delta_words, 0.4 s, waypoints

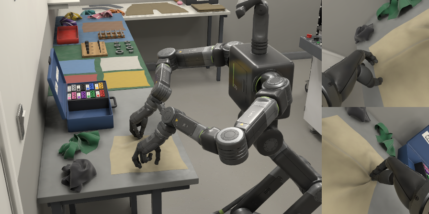R -101 941 1643, 2 100 1, -98 2 -20, 0, tips 13 43 125, 24 51 126, 7 53 126, -10 43 56, -22 41 51. L -59 930 1409, 2 100 1, 98 -2 20, 51, tips 15 -14 124, 24 -79 125, 6 -79 125, -10 -40 66, -22 -40 58. Base. Camera 1808, 0 44 90, 100 1 0

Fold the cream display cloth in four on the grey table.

R down 3 away 1 tipaway 0t506541479i494481491m498481489r500500500l501500500 L down 1 away 2 close 1t500500500i500500500m500500500r500500500l500500501 B500500500
